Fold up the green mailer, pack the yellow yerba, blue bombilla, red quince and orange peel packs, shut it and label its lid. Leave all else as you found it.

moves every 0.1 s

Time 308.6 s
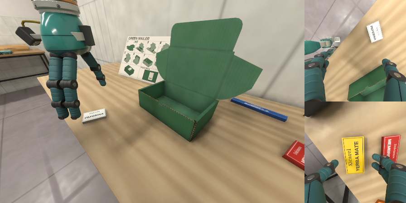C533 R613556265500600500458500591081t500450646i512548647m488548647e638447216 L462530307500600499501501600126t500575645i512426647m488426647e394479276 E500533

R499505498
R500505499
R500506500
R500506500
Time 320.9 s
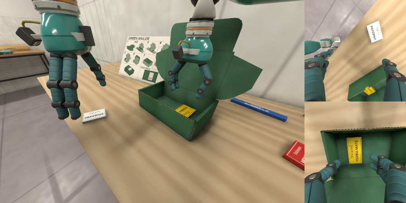C533 R529538327500600500432500573069t500456646i512542647m488542647e590479284 L462530307500600499501501600126t500575645i512426647m488426647e394479276 E500533

R504497477500497500500t500495500i500505500m500505500e514496494
R509493455500495500500e528494488
R515491448500494500500t500496500
R520491450499492500500
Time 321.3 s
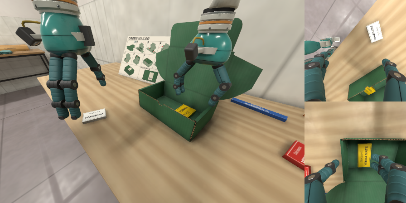C533 R533536312500600501428499569077t500452646i512546647m488546647e600477280 L462530307500600499501501600126t500575645i512426647m488426647e394479276 E500533

R527489454499491500500
R534490460499491500500
R542490469499490500500
R548490479499490500500
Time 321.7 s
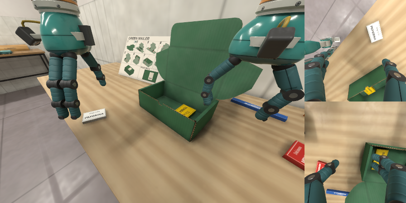C533 R547531295500600501418499558078t500452646i512547647m488547647e617472268 L462530307500600499501501600126t500575645i512426647m488426647e394479276 E500533

R552492490499491500500
R553494497499491500500
R553495504500491499500
R553496509500491499500e518479465
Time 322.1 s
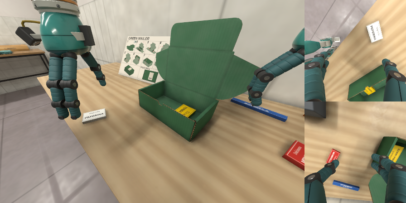C533 R567528292500600500412500547078t500452646i512547647m488547647e631464250 L462530307500600499501501600126t500575645i512426647m488426647e394479276 E500533

R553499512500492500500
R553500515500492500500
R552503517500492500500
R552503519501493500500
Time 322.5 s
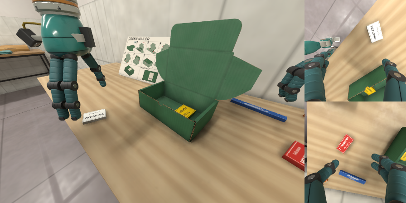C533 R593529299499600500406499535078t500452646i512547647m488547647e635459238 L462530307500600499501501600126t500575645i512426647m488426647e395479275 E500533

R552505519501493499500
R550506518500493499500
R550508519500493499500
R550510519500493499500
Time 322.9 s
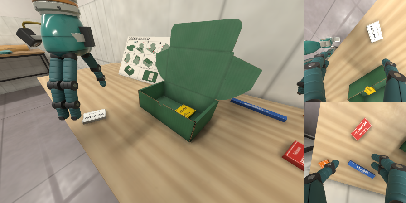C533 R616531307500600499403500525078t500451646i512547647m488547647e636460237 L462530307500600499501501600126t500575645i512426647m488426647e395479275 E500533

R550512518501492499500
R550514517501492499500e497509510
R549517515501493499500
R548519514501493499500
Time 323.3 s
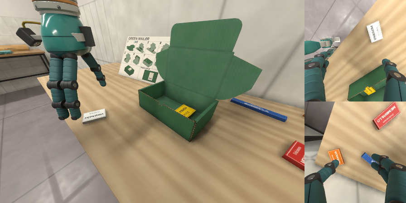C533 R638537314500600500401500514078t500451646i512547647m488547647e635464241 L462530307500600499501501600126t500575645i512426647m488426647e395479276 E500533

R548521512501492499500
R546525510500492499500
R537532506500494499500
R526535503500496499500
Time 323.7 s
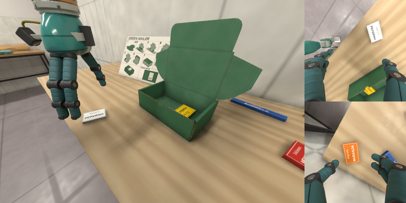C533 R657548318499600499400499503078t500451646i512547647m488547647e630475250 L462530307500600499501501600126t500575645i512426647m488426647e394479276 E500533

R514524501
R504509501501499499500
hold
hold
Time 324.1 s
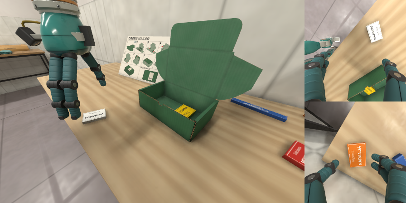C533 R661554318500600500400500501078t500451646i512547647m488547647e628479253 L462530307500600499501501600126t500575645i512426647m488426647e395479276 E500533

hold
hold
R500500501
hold
R500500501
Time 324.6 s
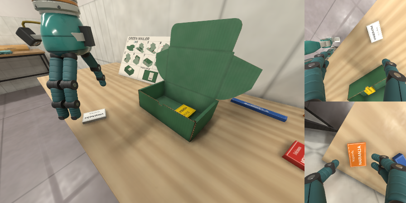C533 R661554318500600500400500501078t500451646i512547647m488547647e627479253 L462530307500600499501501600126t500575645i512426647m488426647e395479276 E500533

R500500501
hold
hold
R499501500
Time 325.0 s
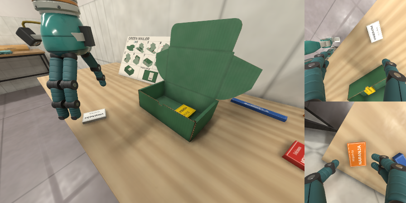C533 R661554318500600500400500501078t500451646i512547647m488547647e627479254 L462530307500600499501501600126t500575645i512426647m488426647e395479276 E500533

R498502499500499500500
R498503499
R497504499500499500500
R496504500500498500500
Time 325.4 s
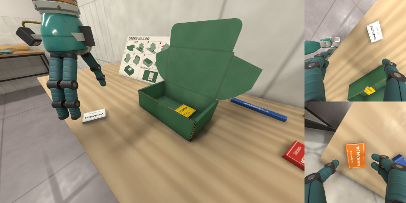C533 R659556318500600500400500500078t500451646i512547647m488547647e628480253 L462530307500600499501501600126t500575645i512426647m488426647e395479276 E500533

R497504499500498500500
R498504499
R499505499
R499506500
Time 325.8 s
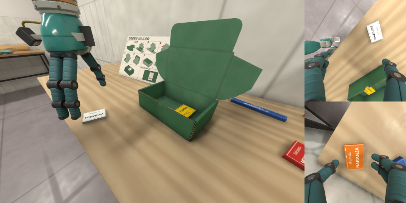C533 R659558318500600500400500498078t500451646i512547647m488547647e628480252 L462530307500600499501501600126t500575645i512426647m488426647e395479276 E500533

R500506500
R500505500
R500505500
R500506500
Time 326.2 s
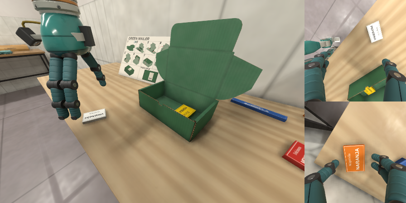C533 R659560318500600500400500498078t500451646i512547647m488547647e627482253 L462530307500600499501501600126t500575645i512426647m488426647e395479276 E500533

R500506501
R500506501
R500505500
R500505499
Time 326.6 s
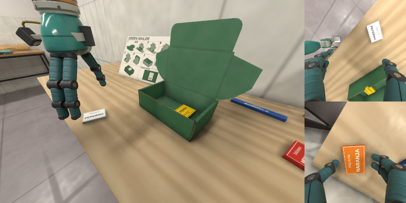C533 R659563318500600500400500498078t500451646i512547647m488547647e626483254 L462530307500600499501501600126t500575645i512426647m488426647e395479276 E500533

R500506500
R500506500
R500506500
R500500500
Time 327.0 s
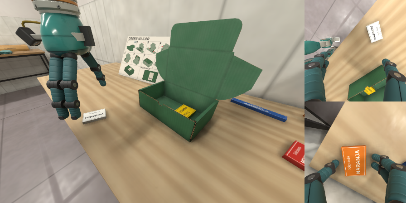C533 R659564318500600500400500498078t500451646i512547647m488547647e626485255 L462530307500600499501501600126t500575645i512426647m488426647e395479276 E500533

hold
hold
hold
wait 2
R501499500
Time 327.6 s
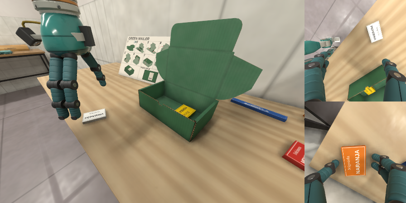C533 R659564318500600500400500498078t500451646i512547647m488547647e626485254 L462530307500600499501501600126t500575645i512426647m488426647e395479276 E500533

hold
R500499500
hold
hold
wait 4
